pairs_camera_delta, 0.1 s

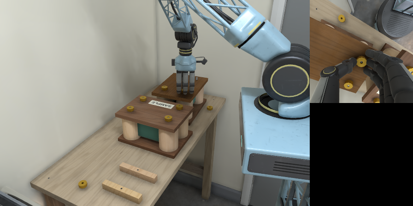R 149 -73 1363, 3 88 47, -6 47 -88, 26, tips 0 -25 177, 30 20 177, 0 24 179, -30 18 177. Base. Camera 754, -3 -88 -47

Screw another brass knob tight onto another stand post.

position x=+1 y=+0 z=-1 rotation rx=+0.3 ry=+8.7 rz=+4.6 grip=-15 thumb thumb_x=+0 thumb_y=+7 thumb_z=-2 index index_x=+0 index_y=+0 index_z=+0 middle middle_x=+0 middle_y=-6 middle_z=-2 ring ring_x=+0 ring_y=-1 ring_z=+0 | base forward=+0 left=+0 turn_left=+0.0
